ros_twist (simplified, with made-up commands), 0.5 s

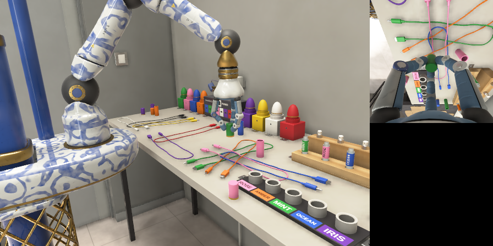R 441 -266 126, 0 0 -100, 86 -51 0, 19, tips 0 -17 147, 15 8 148, -16 8 148. Base. Camera -71 -895 360, 47 84 -26, 86 -50 -7

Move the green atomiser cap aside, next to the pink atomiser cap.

twist: {linear: {x: -0.131, y: -0.215, z: -0.006}, angular: {x: 0.00, y: 0.00, z: 0.00}}
gripper: {position: 0.005}
thumb: {thumb_x: 0.000, thumb_y: 0.000, thumb_z: 0.000}
index: {index_x: 0.000, index_y: 0.000, index_z: 0.000}
middle: {middle_x: 0.000, middle_y: 0.000, middle_z: 0.000}
cmd_vel: {linear: {x: 0.000, y: 0.000}, angular: {z: 0.000}}
